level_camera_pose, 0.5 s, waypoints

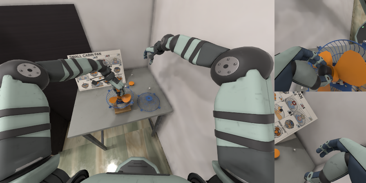R 73 321 564, -9 98 20, -48 -21 85, 48, tips 13 8 105, 20 69 105, 5 69 105, -9 34 55. L -118 463 389, 0 100 1, -91 0 41, 21, tips 13 -21 104, 19 -55 105, 5 -55 105, -8 -34 49. Base. Camera 621, 0 75 66, 100 0 0
R518580391491598520452479585048t500500500i500500500m500500500r500500500 L471616347500600501409500541021t500500500i500500500m500500500r500500500 B500500500

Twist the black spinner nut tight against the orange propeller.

R518580391491598520452479585049t500499500 L471616347500600500444500583024t499501500i500498500m500498500
